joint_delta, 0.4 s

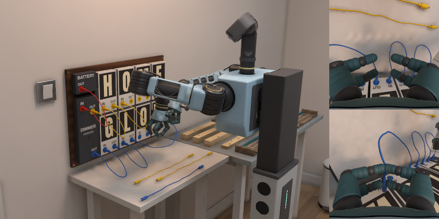R joints 88 40 -100 92 109 -55 -46, 511 -65 128, 2 50 -86, 1 86 50, 0, tips 19 -4 107, 19 5 107, -19 10 107, -19 -10 106. L joints 103 29 -112 106 90 -81 -7, 440 115 129, 6 19 -98, -13 97 18, 23, tips 19 19 109, 19 -20 109, -19 -20 109, -19 21 109. Torso joints 704. Base. Camera -667 1423 741, 61 -75 -27, -78 -63 1

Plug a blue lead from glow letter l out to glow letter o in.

R445346479377467558528500t500513488i500480480m500481482r500519482 L540650474747485498729492t500495497i500506496m500507496r500493496 B500500500
